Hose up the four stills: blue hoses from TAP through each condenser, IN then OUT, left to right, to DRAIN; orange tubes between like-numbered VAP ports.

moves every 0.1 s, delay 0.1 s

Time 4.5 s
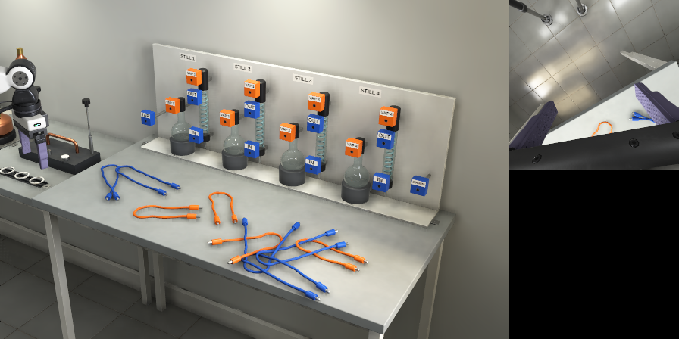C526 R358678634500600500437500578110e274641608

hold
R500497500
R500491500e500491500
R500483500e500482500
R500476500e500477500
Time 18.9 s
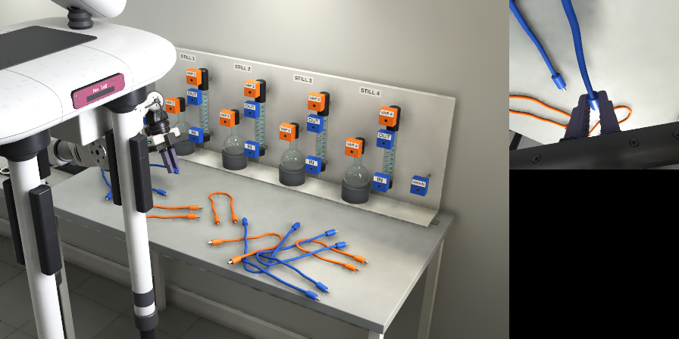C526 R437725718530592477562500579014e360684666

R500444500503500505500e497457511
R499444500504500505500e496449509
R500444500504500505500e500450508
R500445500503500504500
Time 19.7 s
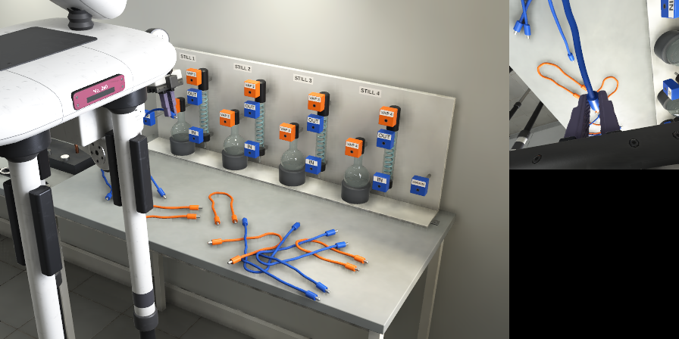C526 R437676719516598487562500579014e360641671

R498457504502491504500e508470497
R497469507501485503500e506477496
R496479508501482501500e502484495
R496485508501481500500e501487495
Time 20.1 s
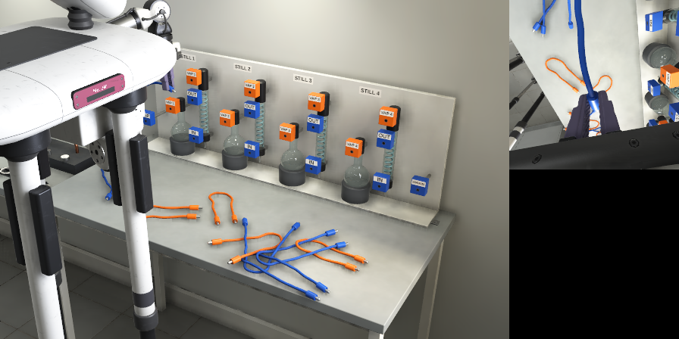C526 R437657720512599492551500586014e364627670

R496488508500480500500e500489495
R496489508500480501500e501490496
R495490508500481501500e501489495
R495490508501481500500e500496498
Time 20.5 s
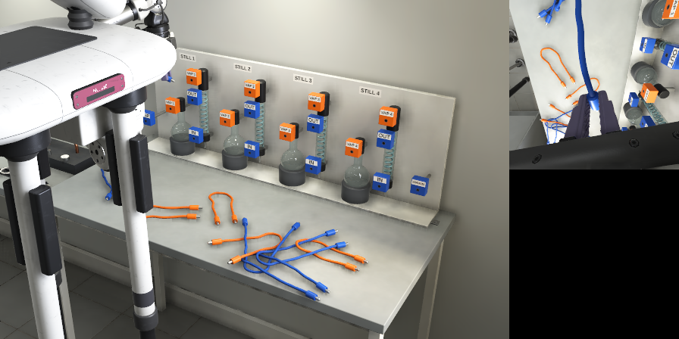C526 R435651723513599496524500597014e364622668

R495490508501480500500e500497499
R495491509500481500500e501494498
R495492509500481500500e501492496
R495493509500481499500e501492495
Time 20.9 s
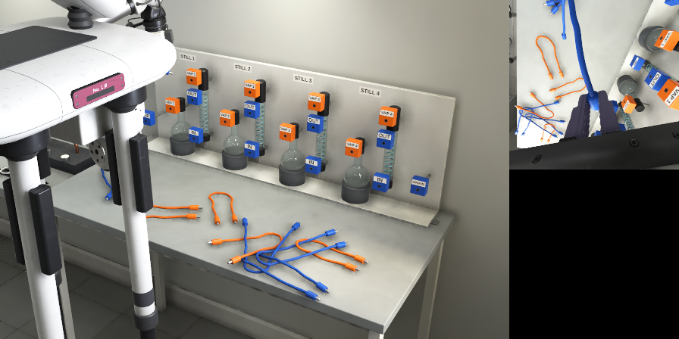C526 R433647727514599501495500600014e364619667

R495494510501481499500e501492496
R495494510501481499500e500493496
R495495510501481499500e500493496
R494497511501481499500
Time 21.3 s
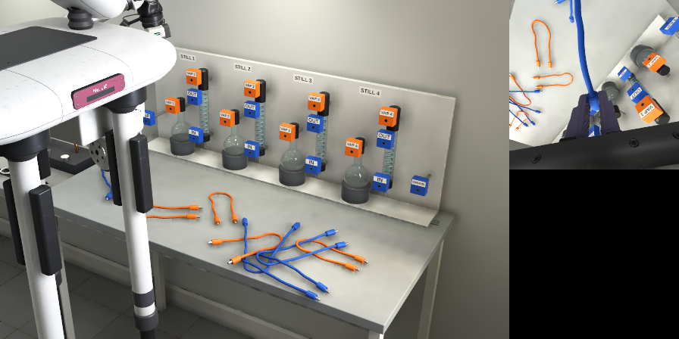C526 R430644731515599506466500594014e365616665

R494498511501481498500e499504502
R494498512501480498500e498508503
R494499512502481498500
R494500512502481499500
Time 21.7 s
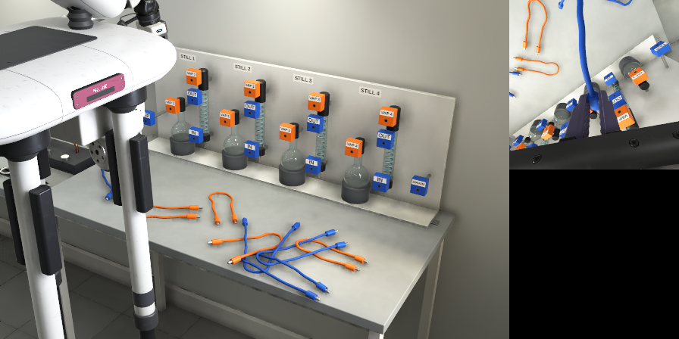C526 R428643736515598511440500580014e364616665

R493502512502481499500
R491505513502482498500e497510503
R488516516503484498500e492518503
R485528519504488497500e489520501
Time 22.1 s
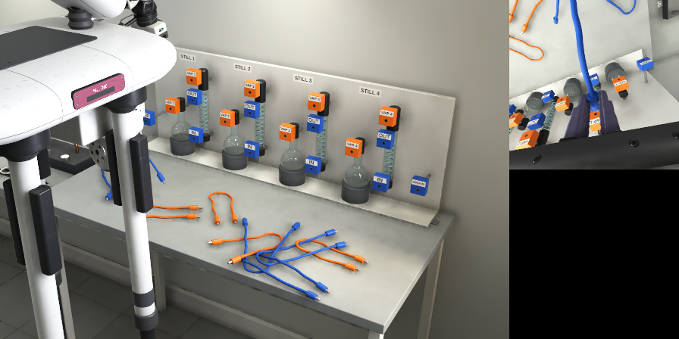C526 R424643741513597518420500560014e364618665

R482539520504493497500e485523497
R481546519504498498500e484528497
R481548519505500498500e484529496
R481549519505500497500e485531496
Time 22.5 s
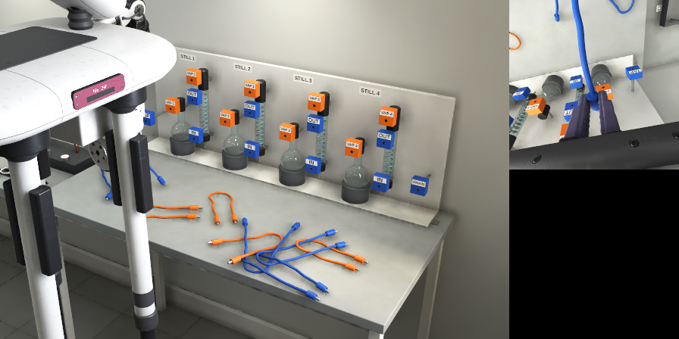C526 R417659750515596525414500550014e358628665

R481549518504500497500e488532497
R481549518504501498500e490532497
R481548519504500498500e492532497
R481548519504500497500e493531496
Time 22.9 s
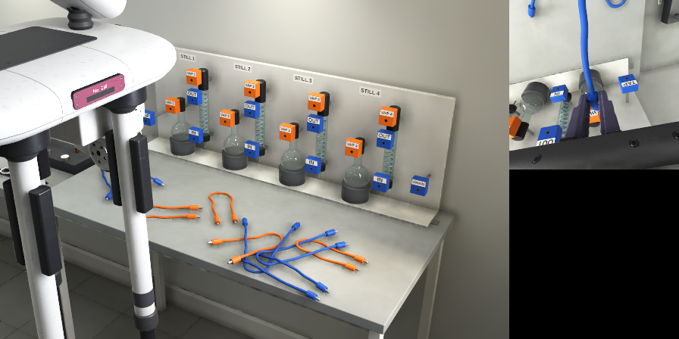C526 R409681758518593531414500551014e352642663

R482548519504500498500e496531498
R484546520504500498500e499529499
R490540525503500498500e507524507
R496533528502500499500
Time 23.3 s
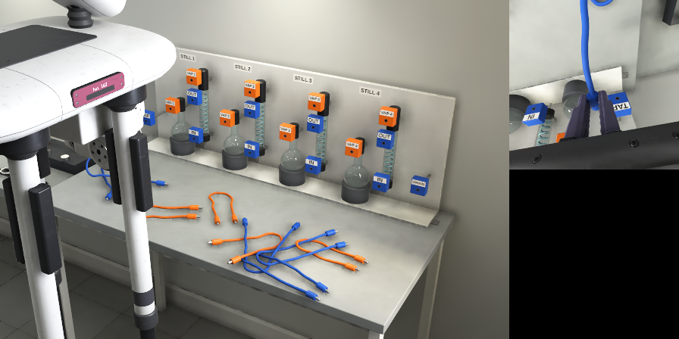C526 R401702766522590537414500551014e351655663

R501524526
R503517521
R502508512
hold
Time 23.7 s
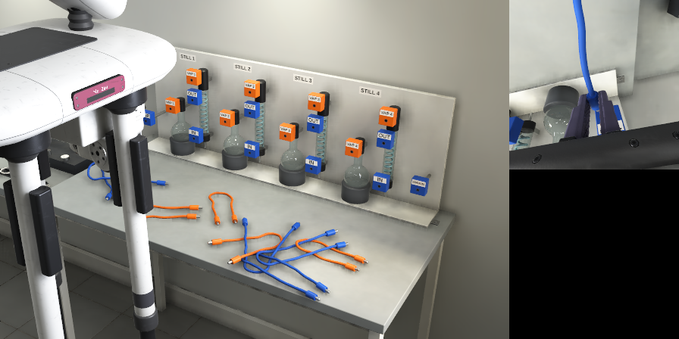C526 R400713777523590538414500551014e358662670

R500499500
hold
hold
hold
R500499505
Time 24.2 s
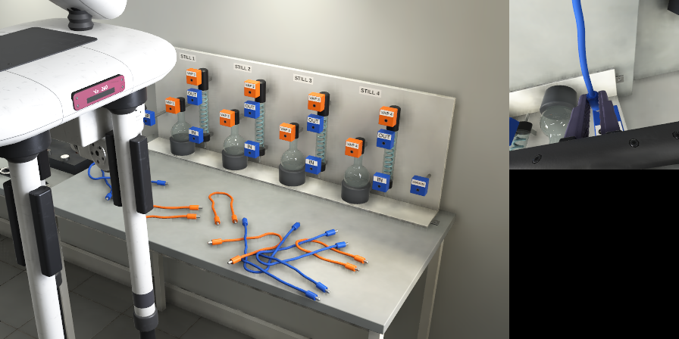C526 R400714778523589539414500551014e359662670

R500499511
R500500511
R500500509
R501499506
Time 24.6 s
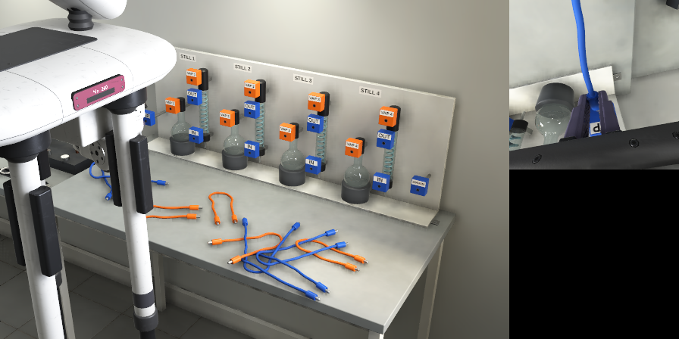C526 R400714782523590538414500551014e361663673

R502499505
R503500504
R503500505
R503500506
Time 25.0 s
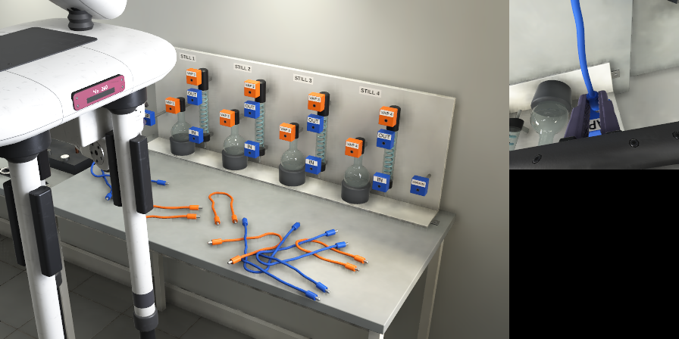C526 R401713784523589539414500551014e364663675

R504500507
R504500506
hold
hold
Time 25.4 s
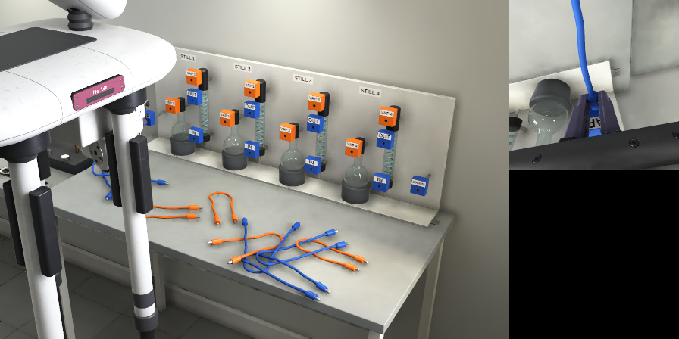C526 R401713785522590537414500551014e366662676

R504500506
R505500508
R506500511503500503500e507494505
R508500514505500504500
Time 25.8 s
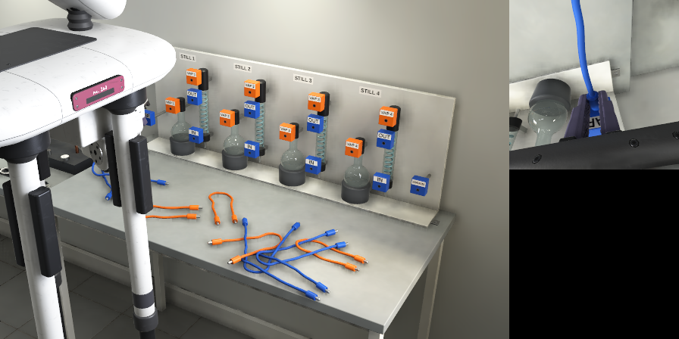C526 R401713786522590537414500551014e367662677

R508500513502500497500
R507500510498499490500
R506500510500499494500
R506500510504500501500
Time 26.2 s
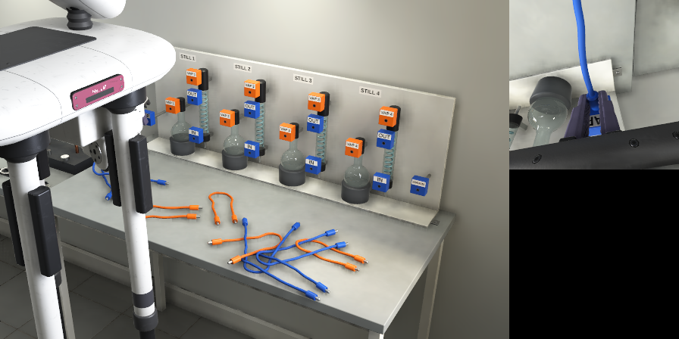C526 R402713787525591534414505551014e369662679

R506500510505500503500
hold
hold
R507500512508500506500
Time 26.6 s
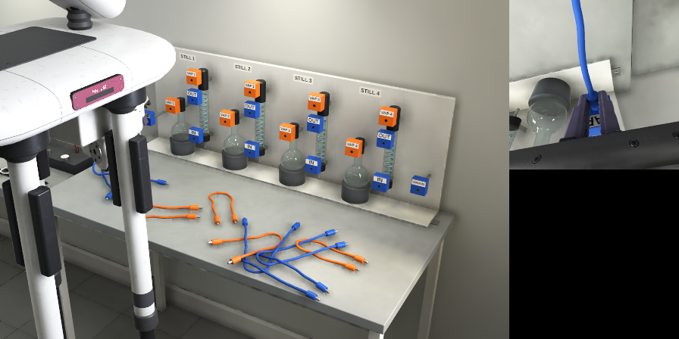C526 R402713787522591535414501551014e369662678

R508500513510500510500
R509500514505500501500
R509500513498500490500e512502508
R509500513495499484500
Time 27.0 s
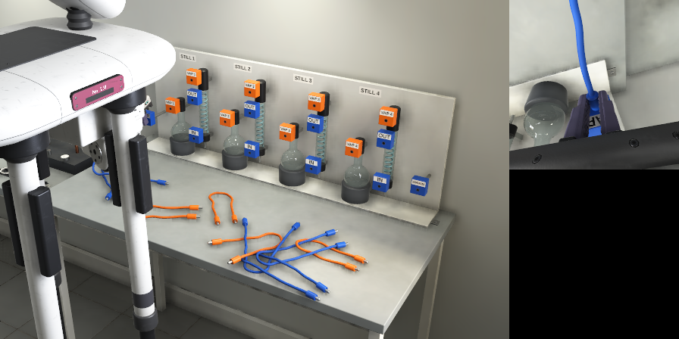C526 R402713787518591538414496551014e368661678

R508500513496499485500
R508500514503499496500
R508500514509499507500
R508500514509499507500
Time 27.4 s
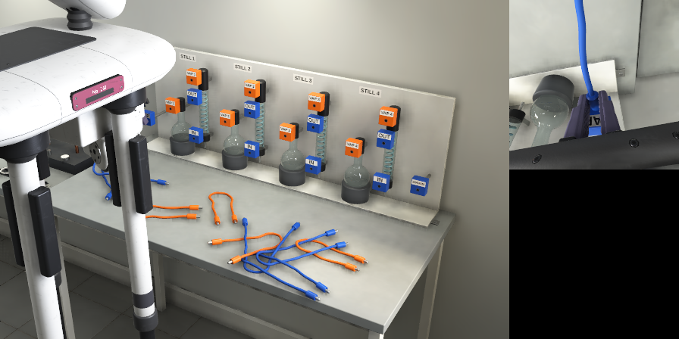C526 R402713787527591532414507551014e371662680

R509499513507500502500
hold
hold
R504499506
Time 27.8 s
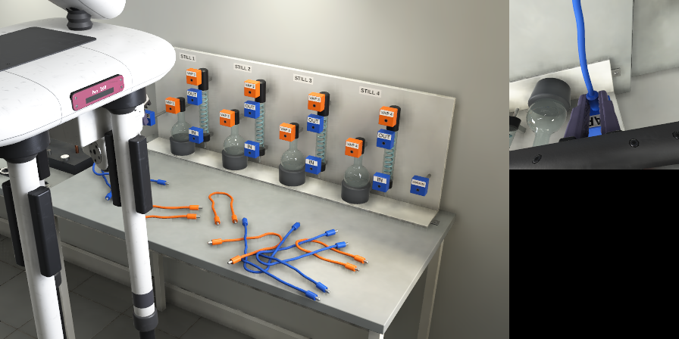C526 R402714787522591535414501551014e369661679

R501499500
R500499499
hold
R501499499
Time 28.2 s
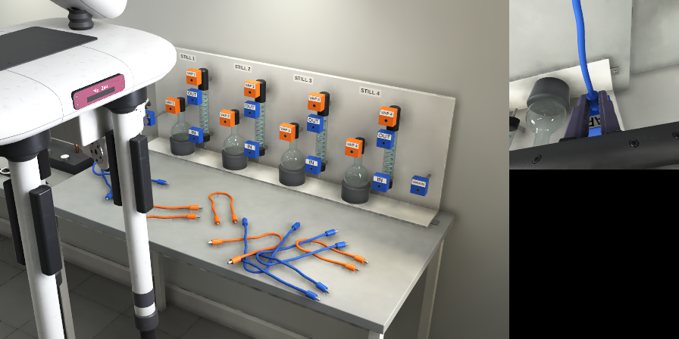C526 R402714787522590538414500551014e367662677

hold
R501499499500500499518
hold
R500499499
hold
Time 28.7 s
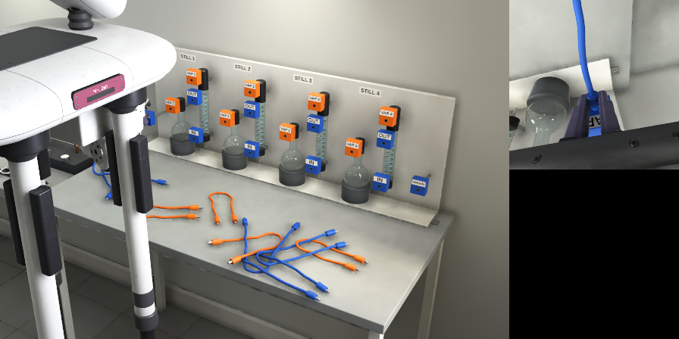C526 R402714787522590538414500550014e367662677

hold
hold
R499499499
R497490493
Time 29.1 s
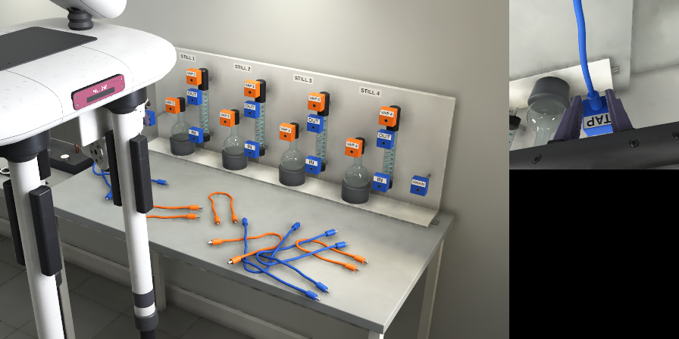C526 R402713786523589538414500551032e366662677

R495481485500502500500e484489488
R498481474500508500500e478488483
R504487465499514500500e477496480
R510496463499517500500e480504481
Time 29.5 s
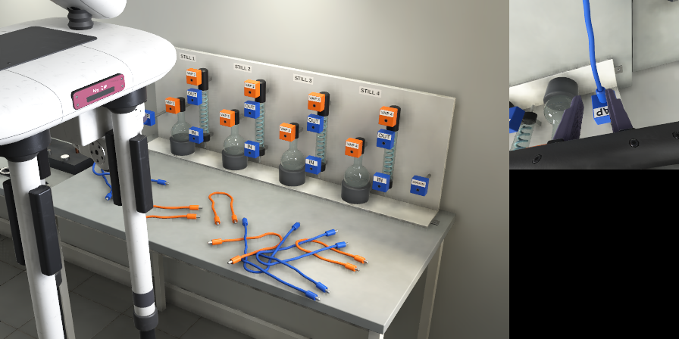C526 R401707778525589537418500557032e360658672

R514502465499519500500e485505485
R516506466499520500500
R516507466499520500500
R515506467499519500500
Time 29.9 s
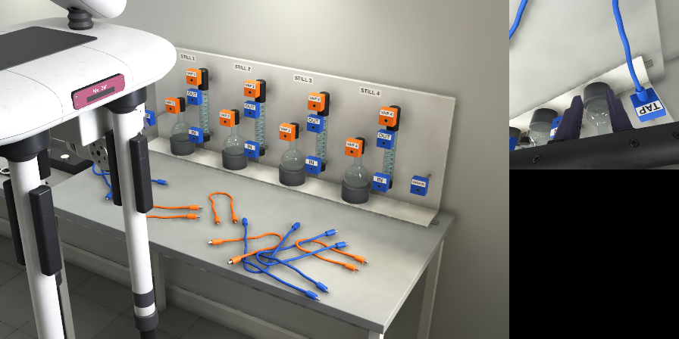C526 R407708763534590528437500578032e353660665

R515506467499519501500
R516506467499519501500e493506490
R515506467499519500500e494504492
R515505467499520500500e495503493
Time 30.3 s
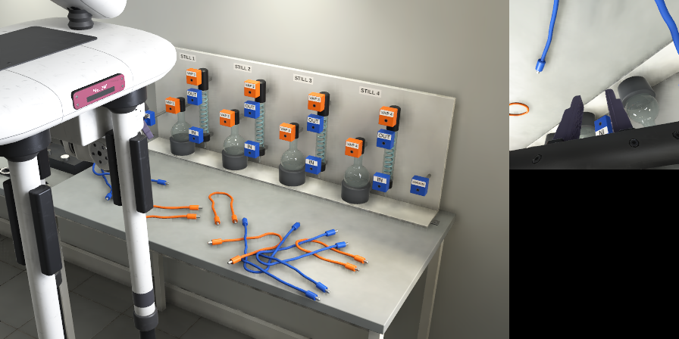C526 R414710748539591517461500592032e349664660

R515506467499520500500
R515507468500519500500
R514509469500519501500
R511512474499519501500
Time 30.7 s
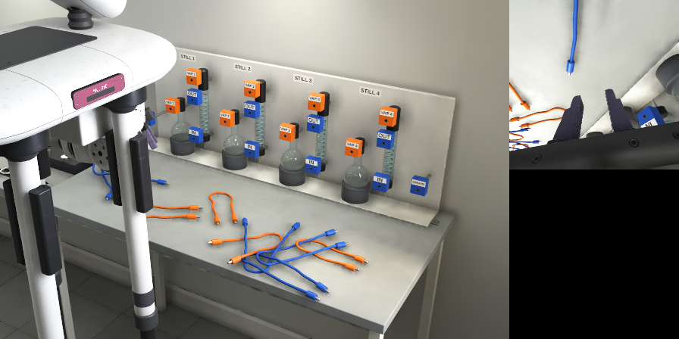C526 R421713734542591505490500599032e347667657

R509517479499519500500e503507502
R507523485500519500500
R504526490500519501500
R502526494500516501500
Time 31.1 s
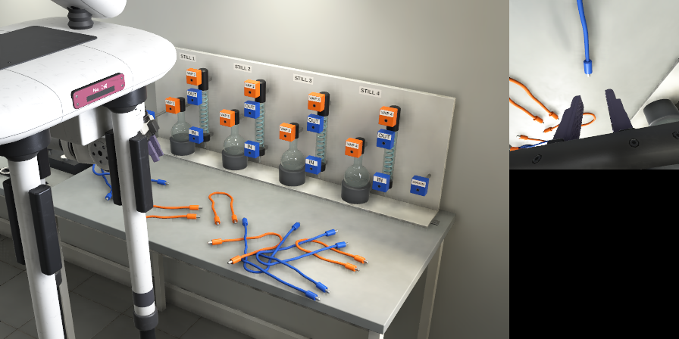C526 R424721726540591493519500598032e348670657

R502522498500513500500
R500513499500507500500
R500505500
hold
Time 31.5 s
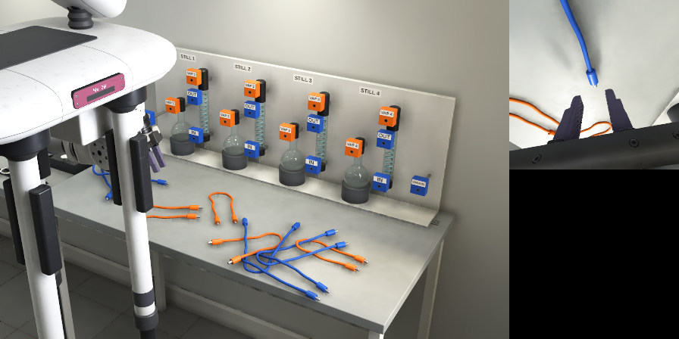C526 R425729725538591486534500594032e351675659

hold
R500509500499500499500
R501518500e502508500
R501524501499501498500e503510500
R501524501
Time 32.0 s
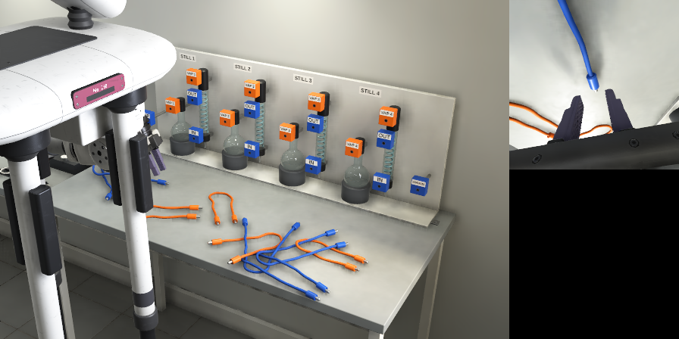C526 R425733725539591486534500594032e352677659

R501519500
R500513499
R500507499
hold
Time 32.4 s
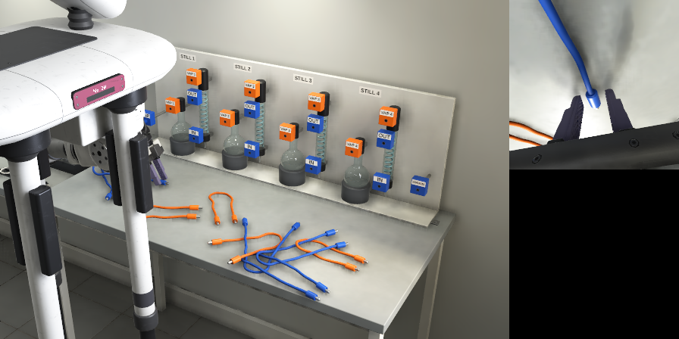C526 R425741725540590485535501594032e353681659

R500501501500500500468
hold
hold
hold
hold
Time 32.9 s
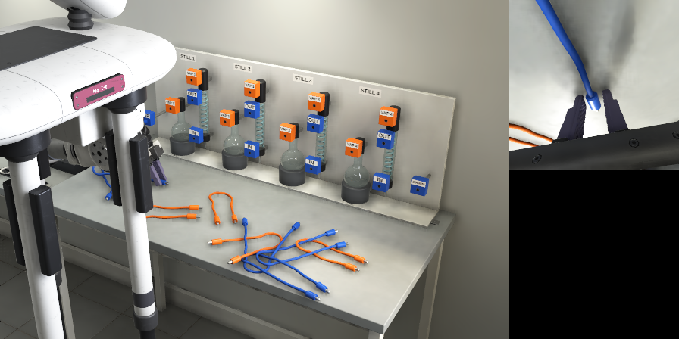C526 R425742725540590485534500594018e353681659

hold
hold
hold
R500490500500497500500
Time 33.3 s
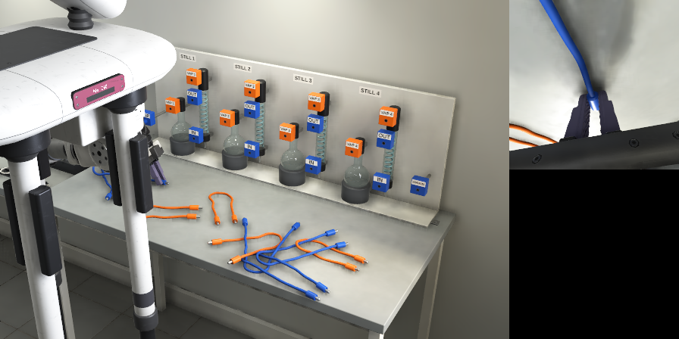C526 R425742725540590485534500594014e353681659

R502479502500494500500
R504475505500489500500e495488499
R506479507500484500500e495488499
R507484508500481500500
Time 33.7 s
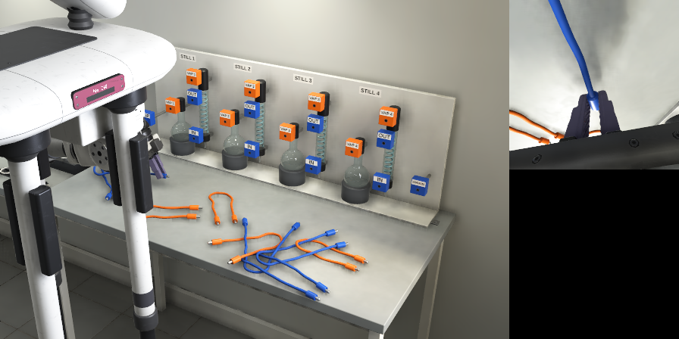C526 R426735726541590489526500597014e352678658

R507488508500481500500
R507490508500481500500
R507491509500481500500
R507492509501481500500
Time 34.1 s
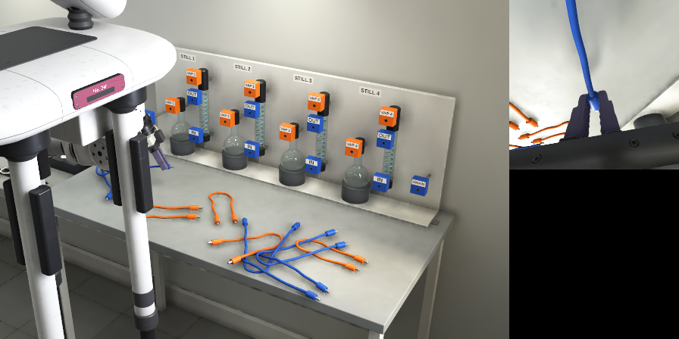C526 R429729730543590501497501600014e350676657

R507492508501481500500e498494500
R507492508500481500500e499491502
R507493508500481500500
R507493508500481500500
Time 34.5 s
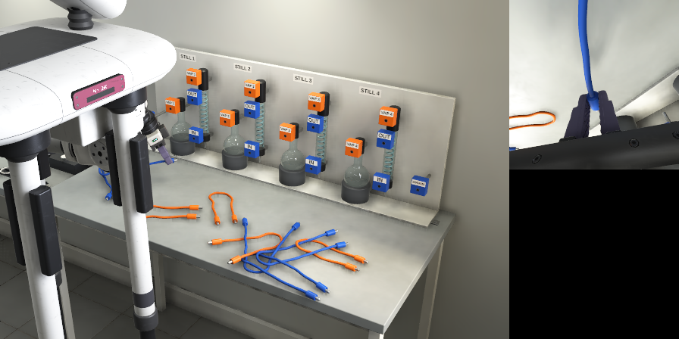C526 R432725734541590513469500595014e349674658

R507493509500480500500
R507492510500480500500
R507492511500481500500
R509493512500481500500e507492511
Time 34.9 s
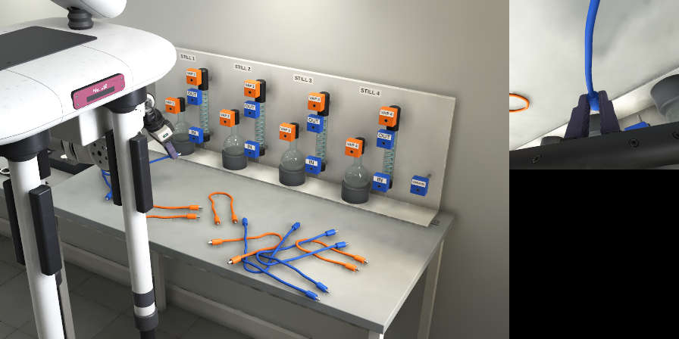C526 R435722737535590524443501582014e351672660

R510493514501481500500e510490514
R513494518501481500500
R515494522500481500500
R515497523500486500500
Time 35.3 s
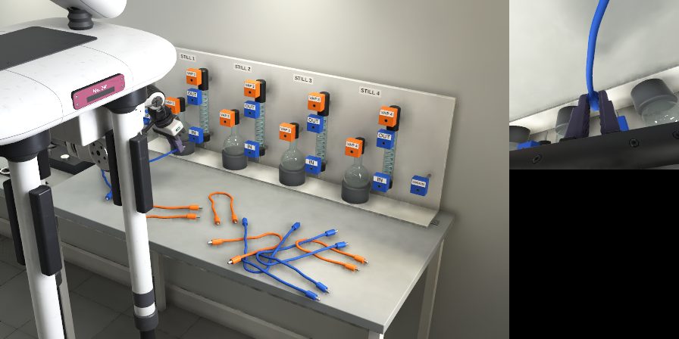C526 R440719744527590534422500563014e355669666

R513499521500492500500
R508500512
R503500504
hold
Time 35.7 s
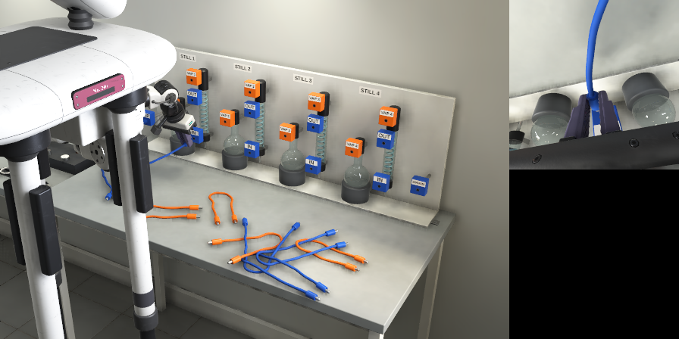C526 R445719752522590536414501551014e363668673

hold
R499500505
R499501509501500500500
R500501510
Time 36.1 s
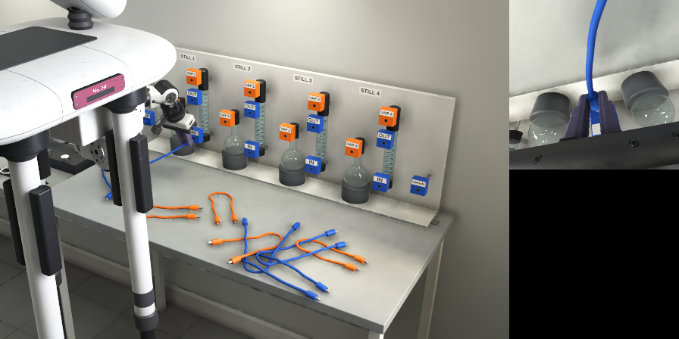C526 R445718754523590537414501551014e363668673

R501500508
R502499506e504496504
R502500505
R503500504
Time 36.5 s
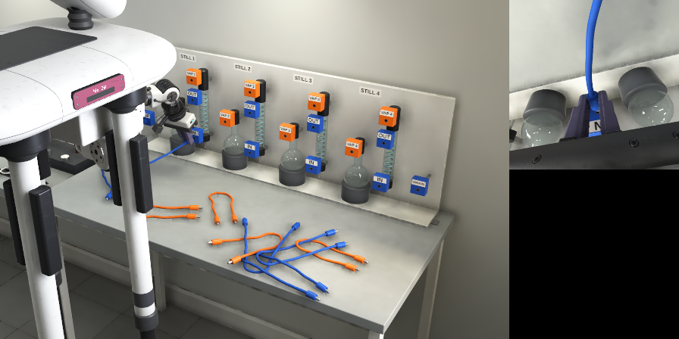C526 R445719757523590538414500551014e365668675

R504500504
R504500506
R504500507
hold
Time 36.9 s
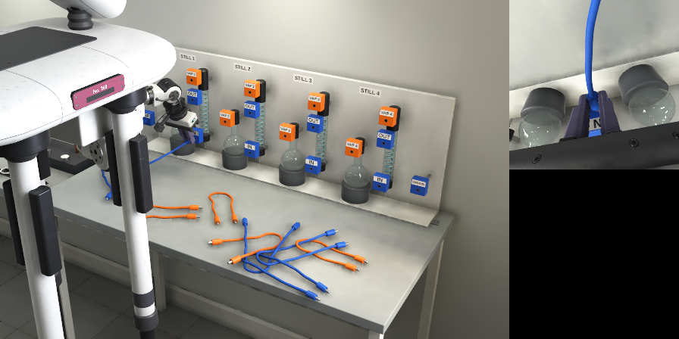C526 R446719758522590537414500551014e367668676

hold
hold
R503500506
R504500508
R506501511504499502500
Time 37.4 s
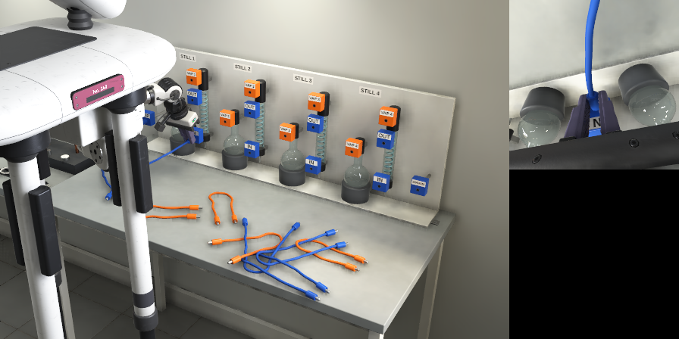C526 R447719759522591536414500551014e368668677

R508501514505499504500
R508501514501500497500
R507500513498500489500
R505500510501500493500e499503499
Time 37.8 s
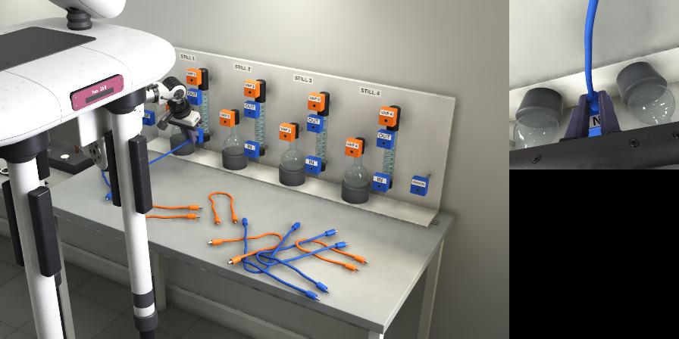C526 R447719760520591536414499551014e370667678

R505500511505500500500e503495503
R505500511505500502500e504497503
hold
hold
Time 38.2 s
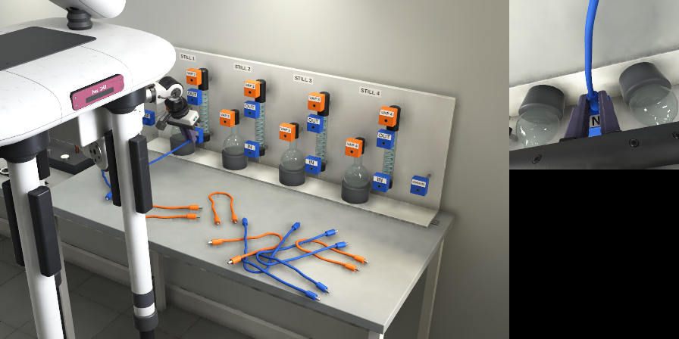C526 R447719760522591535414502551014e369667678

R502500505
R499500500
R499500499
hold
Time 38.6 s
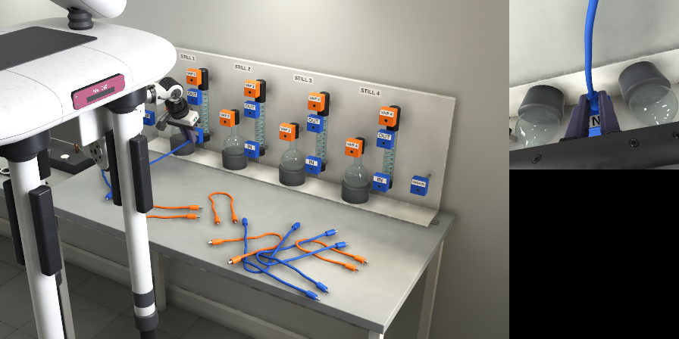C526 R447719760523590537414501551014e368667677

hold
R499500499500500500518
hold
hold
hold
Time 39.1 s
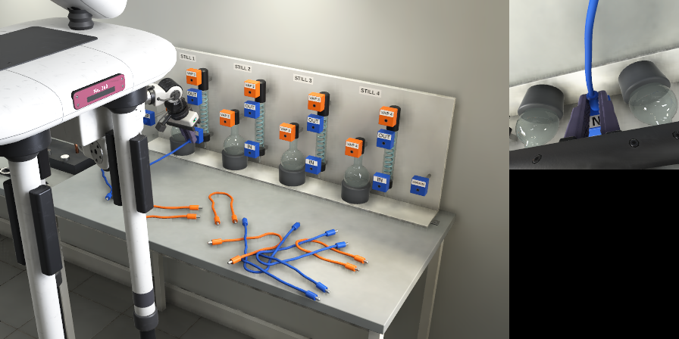C526 R447719760523590538414501551014e368668677

hold
R500500500
hold
R498493496
R495483489
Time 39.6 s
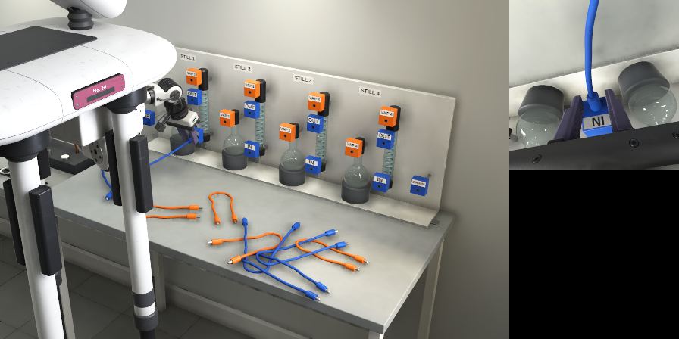C526 R447719760523590537414501551032e368668677

R501480478500501500500
R514483468500503500500e493490496
R526492463500504500500e499493500
R534500461500505500500e505499504
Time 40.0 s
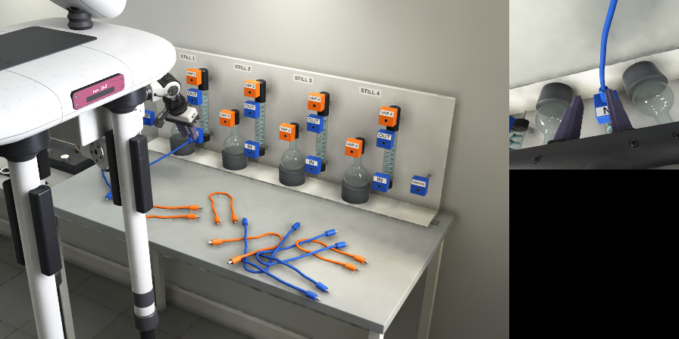C526 R449711751524590537415501553032e364664674

R539505461500506500500e510504507
R539505462500506500500e513503509
R539505462500506500500e517503511
R539506462500506500500e519504512
